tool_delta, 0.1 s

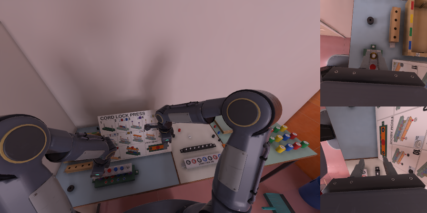R 23 580 373, 0 100 0, -18 0 98, 52. L -328 633 238, -47 88 -8, -18 0 98, 19. Base. Camera 736, 0 64 77, 100 0 0

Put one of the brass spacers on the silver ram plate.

R500500500 L499500501500500500482
